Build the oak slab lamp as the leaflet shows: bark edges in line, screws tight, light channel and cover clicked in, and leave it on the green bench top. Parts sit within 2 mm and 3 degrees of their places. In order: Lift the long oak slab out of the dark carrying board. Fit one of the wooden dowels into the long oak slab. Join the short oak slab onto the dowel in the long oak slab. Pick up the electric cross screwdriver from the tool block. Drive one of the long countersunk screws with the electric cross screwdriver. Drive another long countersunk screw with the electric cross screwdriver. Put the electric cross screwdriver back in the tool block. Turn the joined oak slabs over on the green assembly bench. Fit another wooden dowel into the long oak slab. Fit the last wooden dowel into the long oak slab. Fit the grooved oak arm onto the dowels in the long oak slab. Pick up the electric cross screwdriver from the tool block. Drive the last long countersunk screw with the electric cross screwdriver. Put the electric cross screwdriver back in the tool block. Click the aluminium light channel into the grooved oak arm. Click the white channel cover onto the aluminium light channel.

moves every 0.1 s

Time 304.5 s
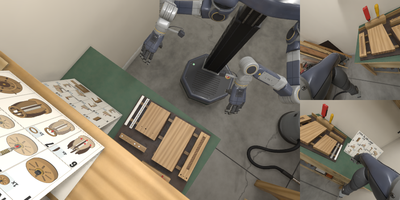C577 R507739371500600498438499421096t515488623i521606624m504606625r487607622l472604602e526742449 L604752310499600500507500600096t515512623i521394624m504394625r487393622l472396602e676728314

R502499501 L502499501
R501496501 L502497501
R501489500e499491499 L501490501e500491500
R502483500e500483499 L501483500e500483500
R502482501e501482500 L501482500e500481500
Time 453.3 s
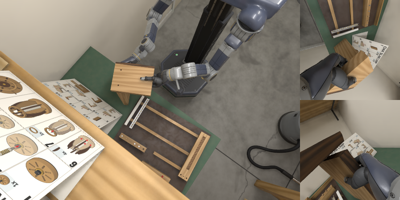C577 R464760343490532406401493508022t515525625i521563625m503562625r487561622l472559609e508776460 L492733331401488503512401512022t516476624i519438626m504440625r487443621l473445608e588770359

L502497501
hold
Lt500470490i499521492r501504498
hold
hold
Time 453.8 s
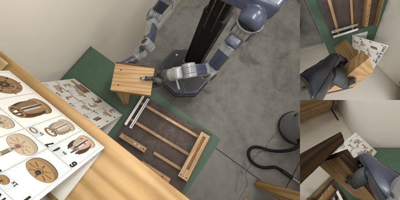C577 R464760343490532406401493508022t515525625i521563625m503562625r487561622l472559609e508776460 L492733331401488503512401512022t516476625i522438626m504440626r488442621l472444608e588770359

L502498502
hold
hold
Lr500504499
hold
L501497501
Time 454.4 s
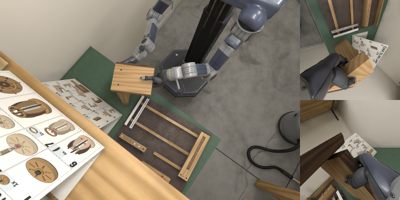C577 R464760343490532406401493508022t515525625i521563625m503562625r487561622l472559609e508776460 L492733331401488503512401512022t515476625i522438626m504440626r487442621l472444608e588770359

L501497502m501509496
Lr501505498
hold
L501499501
L501501501
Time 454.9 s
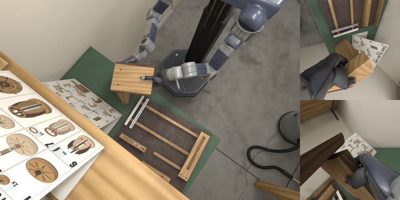C577 R464760343490532406401493508022t515525625i521563625m503562625r487561622l472559609e508776460 L492733332401488503512401512022t515477625i522438626m504440626r488442621l472444608e588770359

L502502501
L502503501
L502502501
hold
hold
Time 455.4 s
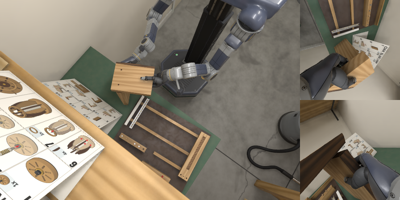C577 R464760343490532406401493508022t515525625i521563625m503562625r487561622l472559609e508776460 L492734332401488503513401512022t515476625i522438626m504440626r488442621l472444608e589771360

hold
L501501501t503458482i497526488m500512495
L501503501t504454478i497529486m500513494r501506498
L501505501t505451476i497532484m501517493
L501506500
L500508501i498532485l501501500
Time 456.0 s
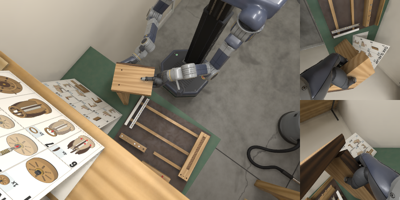C577 R464760343490532406401493508022t515525625i521563625m503562625r487561622l472559609e508776460 L492736332401487503513402512021t516477625i521440626m506441626r488443621l472444608e590772362

L500510501t505450475i499530486m499515494
L500511501
L499513501
L498513501
L498513502i500526487m501512494r500502499
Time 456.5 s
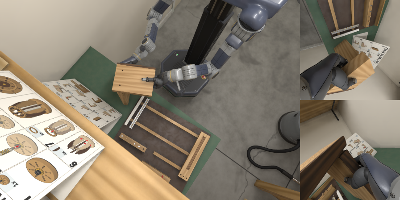C577 R465760343490532406401492508022t514525625i521562625m503562625r487561622l471559609e508776460 L493738331401486503515402513021t515480625i520442625m504444625r489445620l473445608e592774363

hold
L497511502t506446474m501513493r500503499
hold
hold
L497514502
L497517502
